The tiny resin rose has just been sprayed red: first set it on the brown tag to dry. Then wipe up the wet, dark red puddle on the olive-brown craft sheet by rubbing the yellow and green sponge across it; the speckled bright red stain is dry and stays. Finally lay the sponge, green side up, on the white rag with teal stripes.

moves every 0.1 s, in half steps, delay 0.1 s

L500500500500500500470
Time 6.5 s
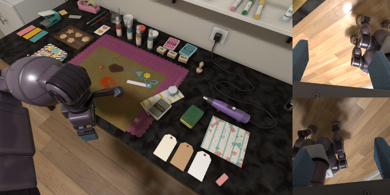C556 R535608133500600500521500402094e494567057 L461619309500600500519500402094e389613336

L499502507500498500500
L496508518500494500500e481494490
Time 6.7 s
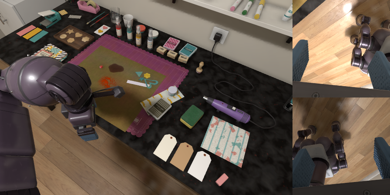C556 R535608133500600500521500402094e494567057 L462619309500600500519500402094e389613336

L493516538500488500500e460488480
L488524560500484500500e446476470
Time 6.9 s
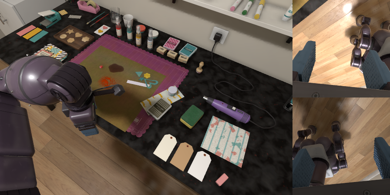C556 R535608133500600499521500402094e494567057 L461620311500600500522500402067e388613335

L483530581500482500500e432462461
L480536596500480500500e432442456
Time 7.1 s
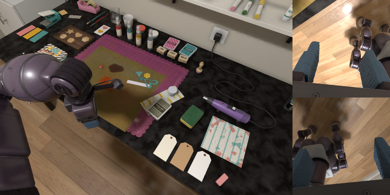C556 R535608133500600500521500402094e494567057 L460623318500600500528500404064e383611333

L478538601500480500500e442428458
L479540603502482499500e464442469
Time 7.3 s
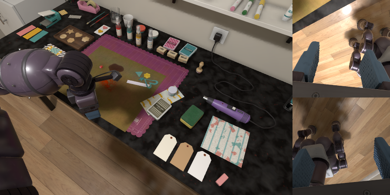C556 R535608133500600500521500402094e493567057 L458626328500600499535499406064e376605328

L480540605502482499500e482474482
L482540604502482499500e495498496
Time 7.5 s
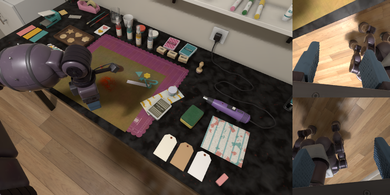C556 R535608133500600500521500402094e494567057 L456630338500600499540500408064e372599325

L480540605502480499500
L480538605502480499500
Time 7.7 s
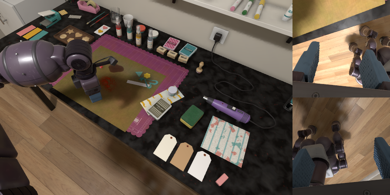C556 R535608133500600500521500402094e494568057 L454634349500600499546499411064e371598324

L480540605502482499500
L482540604502482499500
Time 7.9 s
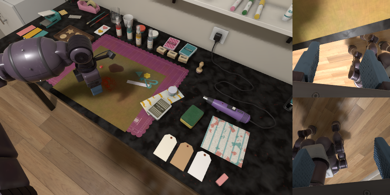C556 R535608133500600500521500402094e494567057 L452638359500600499552499415064e372599325

L483540601501482502500
L481540602501480502500
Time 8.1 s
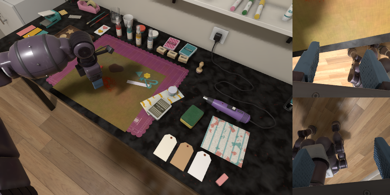C556 R535608133500600500521500402094e494567057 L450642370500600500558499418064e373600326

L482540604502480499500
L480540605502482499500
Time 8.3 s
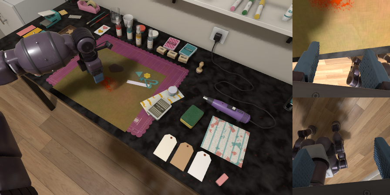C556 R535608133500600500521500402094e494567057 L448647380500600499563500422064e376601329

L482540604502482499500
L484544603503482501500
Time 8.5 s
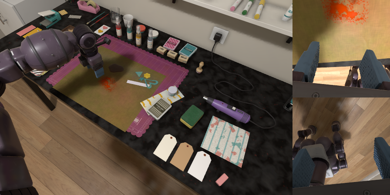C556 R535608133500600500521500402094e494567057 L445650390500600499568500426064e380603331

L485550600503480501500
L485554596500480500500
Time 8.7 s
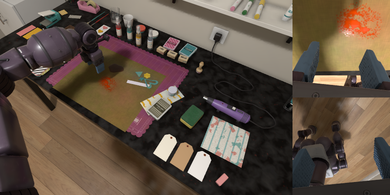C556 R535608133500600500521500402094e494567057 L444655401500600500572500431064e385604334

L488560585502484499500
L491564570502488499500
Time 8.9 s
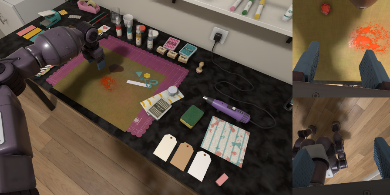C556 R535608133500600500521500402094e494567057 L442661410500600499577499436064e392606337

L494558546502492499500
L499542523
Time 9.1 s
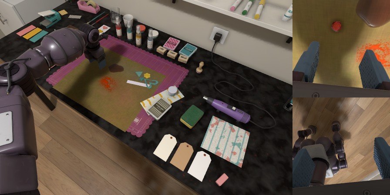C556 R535608133500600500521500402094e494567057 L441667416500600499579499439064e398610340

L502524508
hold
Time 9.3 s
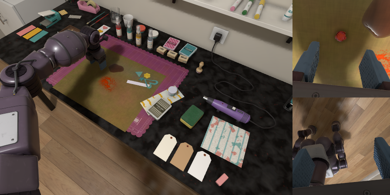C556 R535608133500600500521500402094e494567057 L440671418500600499580499440064e402612341

hold
hold
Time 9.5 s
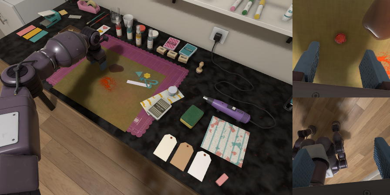C556 R535608133500600500521500402094e494567057 L441672418500600500580500440064e402613341

L502506504501500502474
L504514507
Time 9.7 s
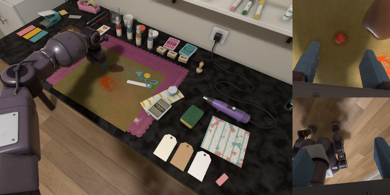C556 R535608133500600500521500402094e494567057 L441672418500600500580500440064e402613341

L506524512
R500500500 L507530514
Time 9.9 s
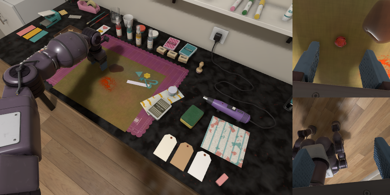C556 R535608133500600500521500402094e494567057 L441674419500600500580500440064e403614342

L506528512
L504520507
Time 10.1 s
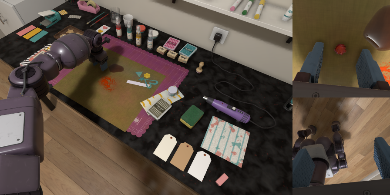C556 R535608133500600500521500402094e494567057 L442677421500600500580500440046e406616342

L502510504
hold
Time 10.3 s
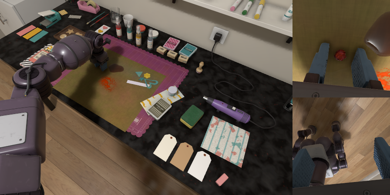C556 R535608133500600500521500402094e494568057 L442678421500600500580500440038e408617343

hold
L500500500500500500476
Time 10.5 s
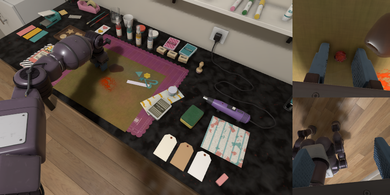C556 R535608133500600500521500402094e494568057 L442679421500600500580500440038e408618343

hold
hold
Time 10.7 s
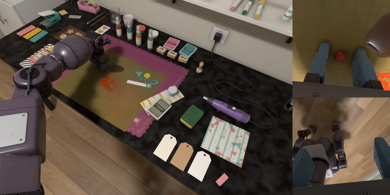C556 R535608133500600500521500402094e494568057 L442679421500600500580500440038e408618343

hold
hold
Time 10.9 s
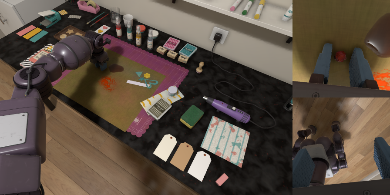C556 R535608133500600500521500402094e494568057 L442679421500600500580500440018e408618343

hold
hold
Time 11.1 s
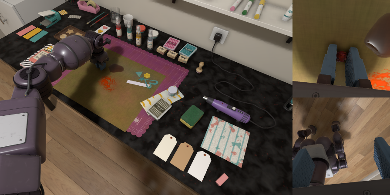C556 R535608133500600500521500402094e494568057 L442679421500600500580500440017e408618343

L500500500500500500495
hold
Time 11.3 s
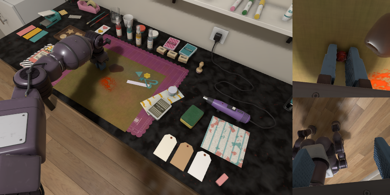C556 R535608133500600500521500402094e494568057 L442679421500600500580500440017e408618343

hold
L500488500
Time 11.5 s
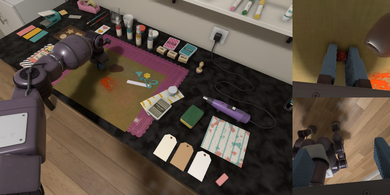C556 R535608133500600500521500402094e494568057 L442679421500600500580500440017e408618343

L504474498
L520452487496500500500
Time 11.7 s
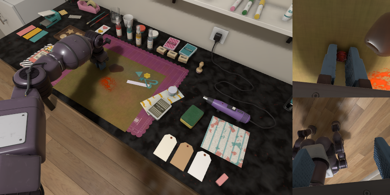C556 R535608133500600499521500402094e494568057 L442677421500600500580500440017e408617343

L540442473492500502500
L567450456488502504500
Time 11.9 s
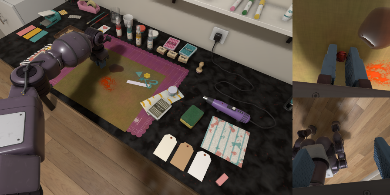C556 R535608133500600499521500402094e494568057 L445672420500600498580499440017e408615343

L583472443485502506500e526474507
L596488437482502505500
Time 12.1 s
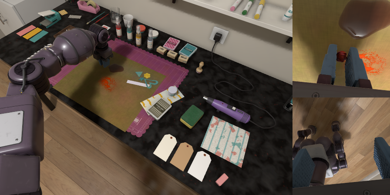C556 R535608133500600499521500402094e494567057 L452668415498600495580498440017e408612343

L596496434480502506500
L596498432481502503500
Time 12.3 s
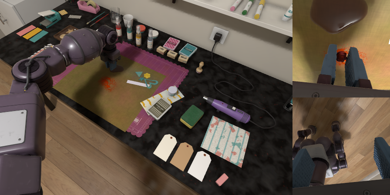C556 R535608133500600499521500402094e494568057 L461667408496599488579496439017e412609344

L596500432484502504500
L594502429486502503500
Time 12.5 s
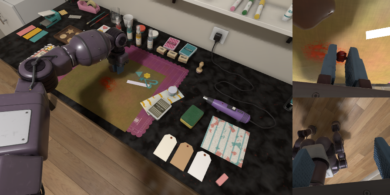C556 R535608133500600500521500402094e494568057 L471667402494598482579494439017e416609345

L593500427488502502500e548484506
L589500424489502501500
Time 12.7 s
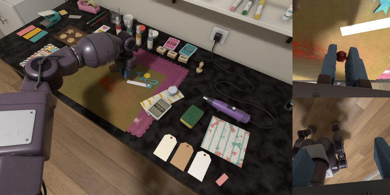C556 R535608133500600499521500402094e494568057 L481667394493597478578492439017e421608345

L586498424491502500500
L585500420493502499500
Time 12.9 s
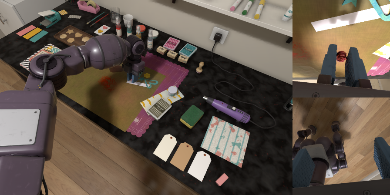C556 R535608133500600499521499402094e494567057 L489666387492596475578491438017e425606346

L584500418494504501500
L581500413
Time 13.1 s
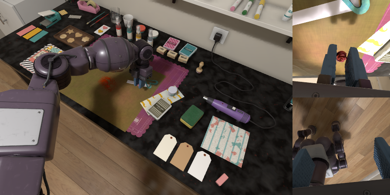C556 R535608133500600499521499402094e494567057 L498667379491596473578489438017e429605346

L578498412499502498500e537488497
L573500410501502497500e532496497
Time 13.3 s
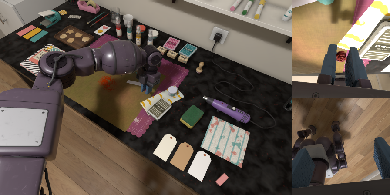C556 R535608133500600499521500402094e494567057 L506666370490596472577489437017e433604346

L569502408503502496500
L565502403504502495500
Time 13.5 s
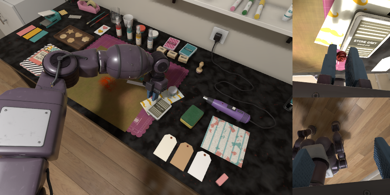C556 R535608133500600499521499402094e494567057 L513666361491596473576489436017e436603346

L560502399506502495500
L552500396509502495500
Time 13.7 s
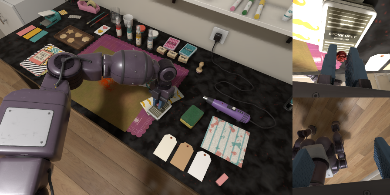C556 R535608133500600499521499402094e494568057 L519667351492596475576490436017e439605346

L548500394511504494500
L544500394512504494500
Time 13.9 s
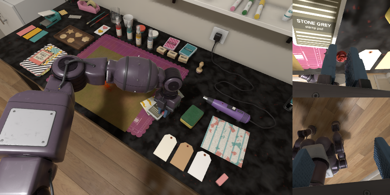C556 R535608133500600499521499402094e494568057 L524667341493597479575491435017e441608346

L541500393514502493500
L539500394515502494500
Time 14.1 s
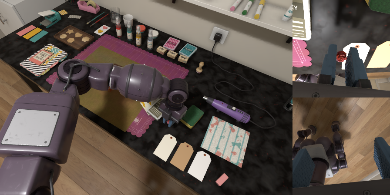C556 R535608133500600499521499402094e494568057 L529667330495598484574493433017e444612346

L539502394515504494500
L540512396515504494500
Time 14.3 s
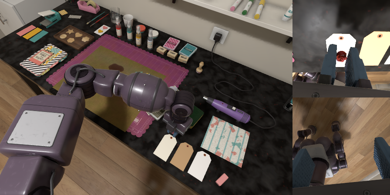C556 R535608133500600499521499402094e494567057 L533667319496599489574495433017e449616345

L537524402515502494500
L527540425513502495500
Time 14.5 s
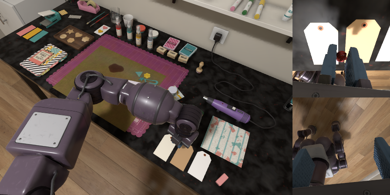C556 R535608133500600499521499402094e494567057 L537668309498600495573498432017e455623343

L515550456
L506544481
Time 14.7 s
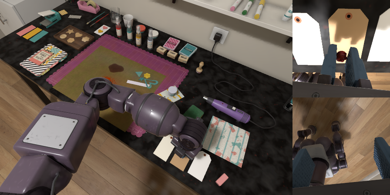C556 R535608133500600499521500402094e494567057 L539673302499600500572500431017e461629341

L502528495
L500512500502500499500
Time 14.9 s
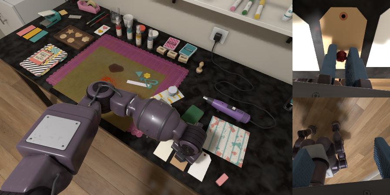C556 R535608133500600499521500402094e494568057 L540677301499600499572500431017e462632340

hold
hold
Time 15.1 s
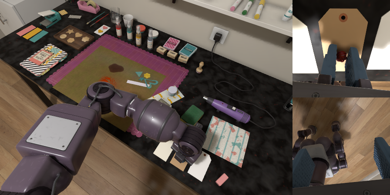C556 R535608133500600500521500402094e494568057 L540678301500600500572500431017e462633340

hold
L500502500
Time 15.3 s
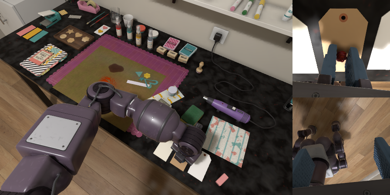C556 R535608133500600500521500402094e494568057 L540678301500600500572500431017e462633340

L500506500
L500508500
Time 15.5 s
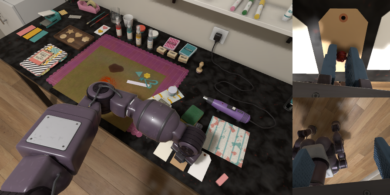C556 R535608133500600500521500402094e494568057 L540678301500600500572500431017e462633340

L500508500500500500523
hold
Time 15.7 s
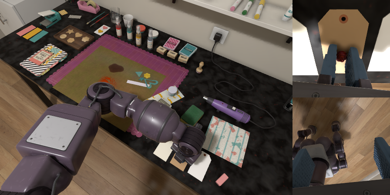C556 R535608133500600499521500402094e494568057 L540679301500600500572500431017e462634340

hold
hold
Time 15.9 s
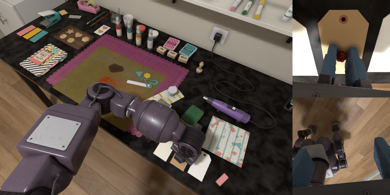C556 R535608133500600500521500402094e494568057 L540679301500600500572500431017e462634339

hold
hold
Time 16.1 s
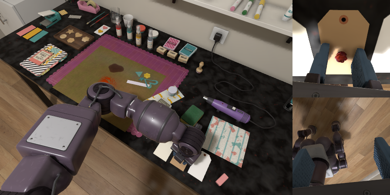C556 R535608133500600499521500402094e494568057 L540679301500600500572500431040e462634339

L500498500
L500490500
